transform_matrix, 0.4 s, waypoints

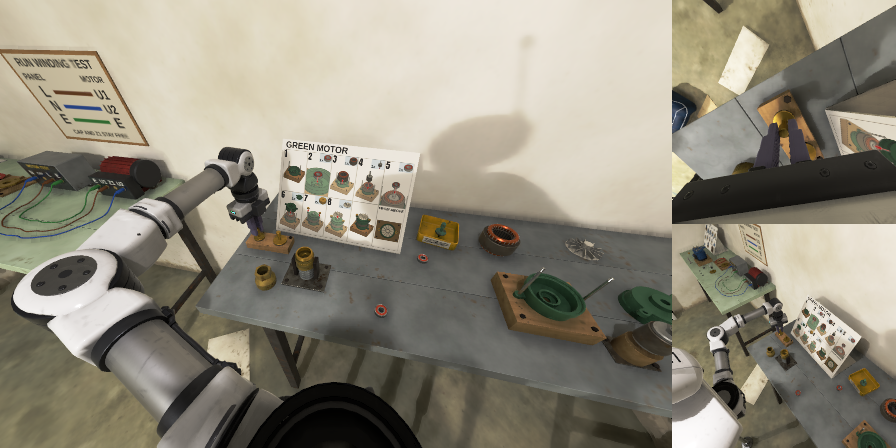R 769 235 61, 0 1 -100, 88 -47 0, 13. Base. Camera 254 -1 530, 75 -1 -66, -1 -100 0
matrix: 0.468 0.884 0.003 0.769 0.884 -0.468 0.010 0.235 0.010 -0.002 -1.000 0.061; gripper: 0.013
base: 0.000 0.000 0.000

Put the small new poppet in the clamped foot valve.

matrix: 0.468 0.884 0.003 0.769 0.884 -0.468 0.010 0.235 0.010 -0.002 -1.000 0.073; gripper: 0.000
base: -0.001 0.000 0.000
